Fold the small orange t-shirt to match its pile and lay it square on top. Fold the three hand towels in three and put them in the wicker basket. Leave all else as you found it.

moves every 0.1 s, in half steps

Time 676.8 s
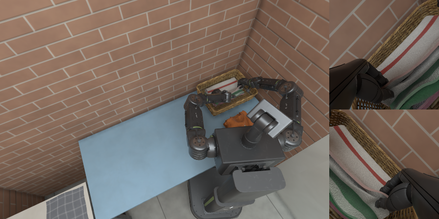C558 R625809488493599512447486583002t512529606i518544606m504544607r490539602l476540591e656723408 L577809466496599513527514405003t514472606i518456606m506456607r489462602l477460591e522740405

R506512480491500495500 L508514479492500497500
R507514477493500494500 L506514480492500497500
L503510483
R502504490497500499500
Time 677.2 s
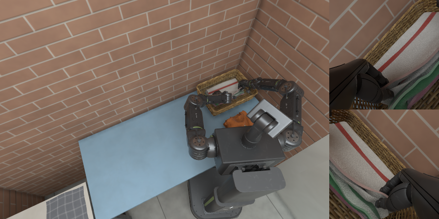C558 R626811485495600508446491584002t512529606i518544606m504544607r490539602l476540591e657722407 L578811463497600509527509404003t514472606i518456606m505456607r489462602l477460591e522741405

L499504494497500499500
L498502496
hold
hold
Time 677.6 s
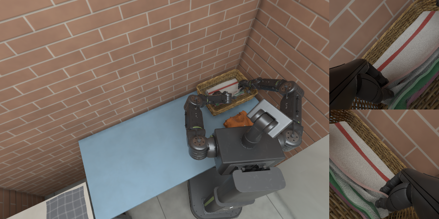C558 R627811484495600507446491584002t512529606i518544606m504544607r490539602l476540591e657722407 L578811462498600508527508404003t514472606i518456606m505456607r489462602l477460591e522741405

R500500496t503530487i498486494m500491495r500501500l500501501 L498500496t502471487i498515493m499509495r500498501l499498501
R499500494t502514494i499497498m499501498r499507500l498508502 Lt500486494i499503498m498500498r499490501l498491502
R500500491499500498500t501496498i499511500m500510499r499516500l499516501 L499500494t499502498i500488500m498489498r500483501l499483501
R502500490t500490499i499515500m500513499r500516500l500518500 L500500491t499509499i500485500m498486499r500482500l500482500
R502500490t500488499i499516499m500514499 L502500490t499510499i500484499m499486499
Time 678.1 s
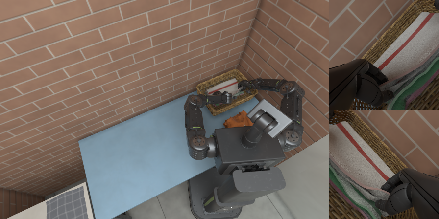C558 R627811484496600507446492584013t513527604i518552606m503552605r489552602l475554593e657722407 L579811462498600508527508404014t513474604i518448606m504447605r489447603l475446593e522741405

R502500490i500510499m500508500r501508500l501506499 L502500490t499509500i500491499m500492500r501493499l501494499
R502500490499500498500t500497500i500503500l501504499 L502500490t500503500i500497499m500498500l501497499
R502500490 L502500490497500499500i500501500
R500500491m500499500 Lr500499500
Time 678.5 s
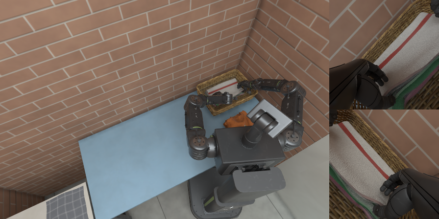C558 R628811482496600506446493584030t512518604i518561606m503560605r490560602l476561592e658721407 L579811460498600508527508404029t513482604i518439605m503440605r490440602l477439592e522741405

Ri500499500 L499500494
R499500494
hold
hold
